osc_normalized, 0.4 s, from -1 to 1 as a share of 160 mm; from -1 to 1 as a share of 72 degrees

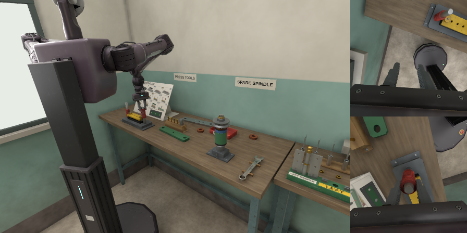R 439 -87 143, 0 0 -100, -71 71 0, 31. L 441 272 316, 0 0 -100, -27 -96 0, 38. Base. Camera -684 -657 561, 89 26 -37, 25 -97 -8

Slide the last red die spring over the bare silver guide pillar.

[-0.002, 0.000, -0.263, 0.000, 0.000, 0.000, 1.00, 0.000, 0.000, 0.000, 0.000, 0.000, 0.000, 0.30, 0.000, 0.000, 0.000]
